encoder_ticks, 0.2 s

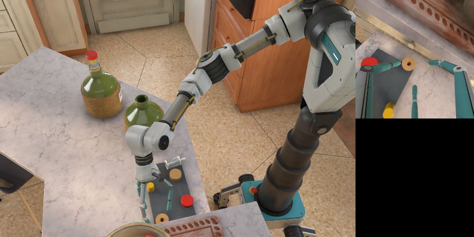R joints 59 0 -75 59 78 -65 41, 599 218 78, -9 49 -87, 99 17 0, 91, tips 0 -52 200, 45 26 200, -45 26 200. Torso joints 464. Base. Camera 549 687 1137, -5 -65 -76, -100 8 0
2718,2045,1196,2724,2933,1310,2514,91,0,-52,200,45,26,200,-45,26,200,464,0,0,2048

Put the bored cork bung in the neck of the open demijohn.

2718,2045,1196,2724,2934,1310,2514,88,0,-57,200,34,19,200,-34,19,200,464,0,0,2048
